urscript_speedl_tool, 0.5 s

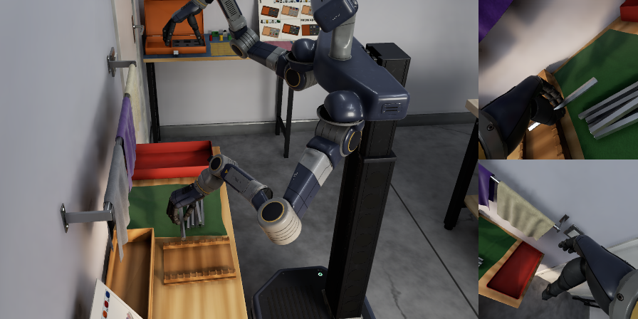R -186 565 1634, 0 100 0, -99 0 -12, 96, tips 15 -12 123, 21 106 124, 4 106 125, -13 107 122, -28 104 102. L -171 986 1189, -11 99 -1, 99 11 7, 8, tips 15 -35 124, 20 -59 126, 4 -58 125, -12 -56 122, -27 -55 109. Base. Camera 1057, 1 54 84, 100 -1 0

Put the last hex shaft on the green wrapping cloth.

speedl(in_tool([-0.001, 0.000, 0.000, 0.00, 0.00, 0.00]), a=5) # right
rq_move(0) # right
set_thumb([0.000, 0.000, 0.000]) # right
set_index([0.000, 0.000, 0.000]) # right
set_middle([0.000, 0.000, 0.000]) # right
set_ring([0.000, 0.000, 0.000]) # right
set_little([0.000, 0.000, 0.000]) # right
speedl(in_tool([0.145, 0.027, 0.003, -0.16, 0.00, 0.01]), a=5) # left
rq_move(255) # left
set_thumb([0.000, 0.000, 0.000]) # left
set_index([0.000, 0.000, 0.000]) # left
set_middle([0.000, 0.000, 0.000]) # left
set_ring([0.000, 0.000, 0.000]) # left
set_little([0.000, 0.000, 0.000]) # left
set_base([0.000, 0.000, 0.000])
